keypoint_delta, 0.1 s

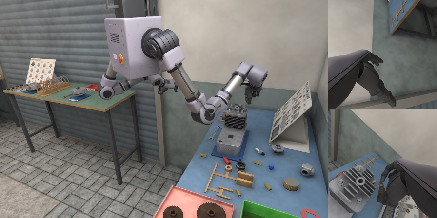R 442 487 1088, 0 100 4, 27 -4 96, 5, tips 15 31 108, 22 56 110, 5 46 63, -12 43 56, -28 40 51. L 4 538 1468, -11 74 67, -96 8 -25, 96, tips 15 12 123, 26 -105 124, 5 -106 125, -16 -106 122, -40 -102 103. Base. Camera 707, -2 42 91, 100 6 0

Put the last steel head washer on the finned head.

R497502517503500504495500496t501506498i499494497m500499501r500499500l500500500 L500500500500501500500501500 B500500500
